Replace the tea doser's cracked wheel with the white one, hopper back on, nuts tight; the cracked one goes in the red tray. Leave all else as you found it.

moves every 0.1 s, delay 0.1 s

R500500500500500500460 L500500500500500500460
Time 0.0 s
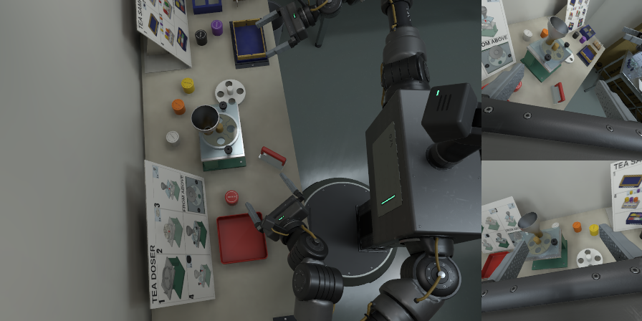C570 R516737432412541474476509597110e622733483 L517737314460545580575465557110e535722201

R500507495494501502460 L499501501498501502460
R500519488484503505460 L498503503494503505460
R499528481473504506460 L496505506489506509460
R497533476465504506460 L495506509485508511460
R492532470461504503469 L494507510483510513468
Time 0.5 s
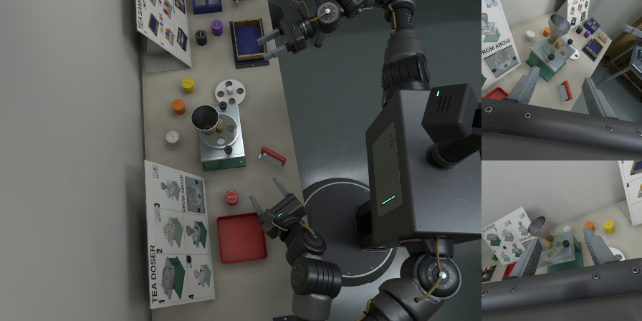C570 R516745426409528469479534592059e628742481 L516739316460550577580478555060e532720204

R487527465461503499500 L493508510483511513500
R483521461462503494500 L493508509483511513500
R480515461463503489500e461522496 L493507508483512512500e489481523
R479509464466503485500e453516497 L494507508484512511500e493475519
R480505468470503482500e449510496 L495507508485511510500e495476518
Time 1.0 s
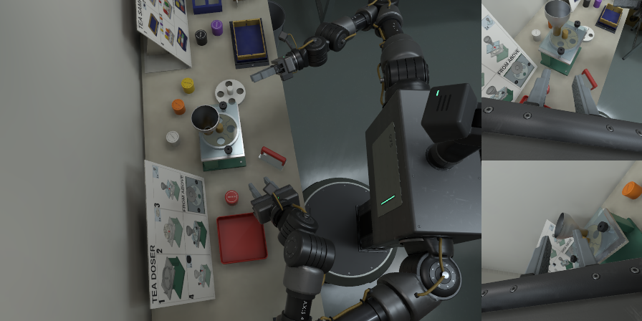C570 R508757408408513463491585552035e621758477 L512743321462564567591512539035e525712216

R481502471474504480500e447501497 L495506507486511509500e495480519
R483500475477505479500 L496505506486511508500e496480518
R485499479479506480500 L496505506488511507500e499478516
R487499483481507480500 L496505506488510507500e497484516
R488498485483508480500 L496504506488510507500e496488518
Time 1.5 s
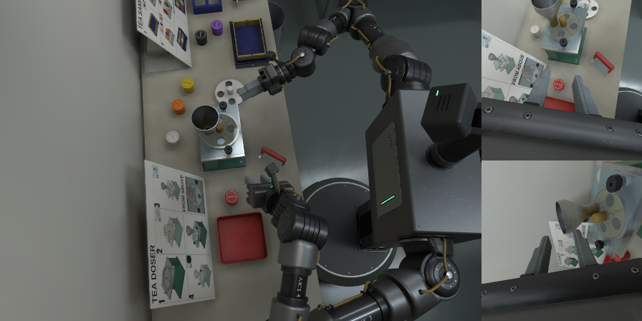C570 R499758394412528462526596510035e594758475 L510746325465573558593533515035e523701224

R489497487484509479500 L496505506489511507500e497490517
R490498487483511478500 L495505506488512506500e500482516
R490497487483514476500 L495506506487513506500e501479520
R491497488483516474500e445452477 L495505507486514507500
R492496490483520472500e452440479 L494506508485515507500
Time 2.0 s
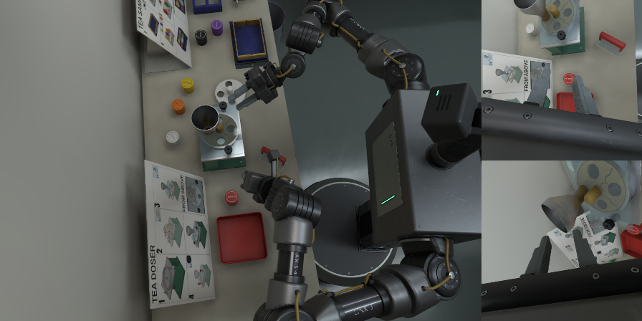C570 R494757387420550466559577475035e565744468 L507749328467581548589544487035e522693234

R493497492483523472500e463434478 L494507509484517507500e501482527
R495497493485525473500e472434477 L494507509484517506500e503479527
R497498494486527473500e478435475 L495506509484518506500e503482528
R499498496488529474500e484438473 L495506508485518505500e502487528
R500498497490530475500e488441471 L494507508485518504500e503488529
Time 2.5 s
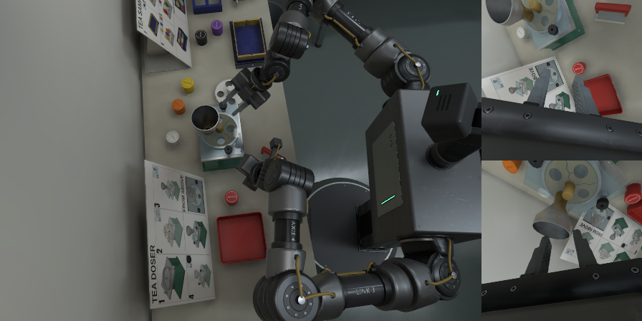C570 R491756383439577479565533431035e547712456 L504752333470589533573544448035e523684248

R501498499493531477500e491444468 L494506508485518503500e507483530
R502499500495531480500e493449466 L495505508486517503500e508483529
R503499500497529483500e495458468 L496504506489514502500
R503499501498523487500e497469474 L498503504493509501500
R501499500499513493500 L498501502497504501500
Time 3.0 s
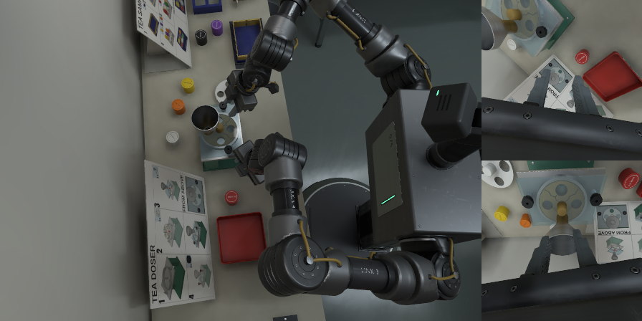C570 R491756383464593496526506404035e543685440 L501755336473594520553532421035e525678262

hold
hold
L501500501500500500500
hold
hold
